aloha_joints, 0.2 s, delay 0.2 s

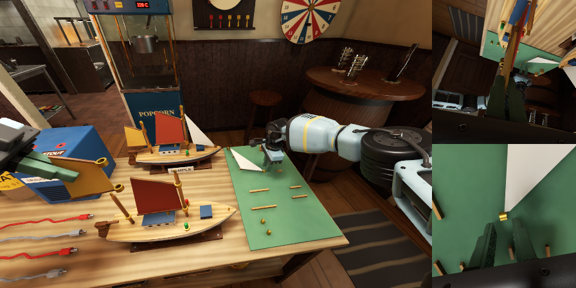R joints 112 29 -115 54 -76 68 -68, 639 -309 53, 0 0 -100, 100 0 0, 23. L joints 100 73 -53 118 127 -76 -35, 410 231 360, 4 -73 -69, 99 11 -6, 2. Torso joints 425. Base. Head -8 39. Camera 189 -12 584, 77 -10 -63, -13 -99 0
[1.739, 1.266, -0.922, 2.058, 2.212, -1.323, -0.606, 0.02, 1.952, 0.509, -2.000, 0.935, -1.325, 1.181, -1.187, 0.21, 0.425, 0.000, 0.000, 0.000, -0.134, 0.686]

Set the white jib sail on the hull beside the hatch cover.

[1.678, 1.261, -0.922, 1.913, 2.204, -1.426, -0.872, 0.03, 1.952, 0.509, -2.000, 0.936, -1.326, 1.179, -1.187, 0.21, 0.425, 0.000, 0.000, 0.000, -0.133, 0.684]
